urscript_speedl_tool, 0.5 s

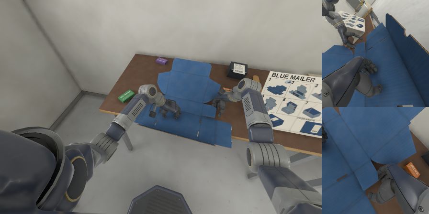R 327 620 458, -10 94 -32, -17 30 94, 47, tips 14 16 124, 20 80 126, 4 78 126, -13 78 122, -27 80 109. L 56 640 435, 2 100 9, -100 2 5, 43, tips 15 -19 123, 21 -75 125, 4 -77 126, -12 -78 122, -28 -80 109. Base. Camera 1437, 0 78 62, 100 0 0

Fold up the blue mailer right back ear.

speedl(in_tool([0.088, -0.042, -0.008, -0.53, 0.12, 0.08]), a=5) # right
rq_move(135) # right
set_thumb([0.000, 0.000, 0.000]) # right
set_index([0.003, -0.004, -0.002]) # right
set_middle([0.000, 0.000, 0.000]) # right
set_ring([0.000, 0.000, 0.000]) # right
set_little([0.000, 0.000, 0.000]) # right
speedl(in_tool([0.000, -0.001, 0.000, 0.00, 0.00, 0.00]), a=5) # left
rq_move(136) # left
set_thumb([0.000, 0.000, 0.000]) # left
set_index([0.000, 0.000, 0.000]) # left
set_middle([0.000, 0.000, 0.000]) # left
set_ring([0.000, 0.000, 0.000]) # left
set_little([0.000, 0.000, 0.000]) # left
set_base([0.000, 0.000, 0.000])
